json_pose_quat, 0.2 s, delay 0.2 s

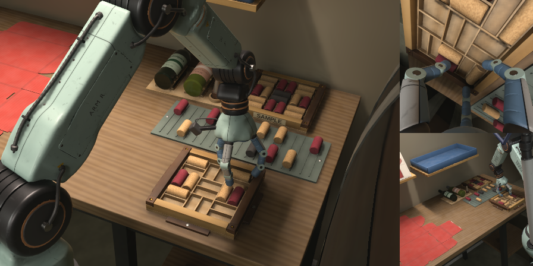R 401 -276 44, -27 -14 -95, 95 -21 -24, 68, tips 0 -42 146, 37 21 147, -36 21 146. Base. Camera -543 -395 915, 76 17 -62, 24 -97 3
{"arm": {"position": [0.401, -0.276, 0.044], "rotation": [0.030, -0.763, -0.627, 0.152], "gripper": 0.068, "thumb": [0.000, -0.042, 0.146], "index": [0.037, 0.021, 0.147], "middle": [-0.036, 0.021, 0.146]}, "base": [0.000, 0.000, 0.000]}

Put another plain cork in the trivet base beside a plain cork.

{"arm": {"position": [0.408, -0.267, 0.061], "rotation": [0.064, -0.835, -0.529, 0.139], "gripper": 0.067, "middle": [-0.037, 0.021, 0.146]}}
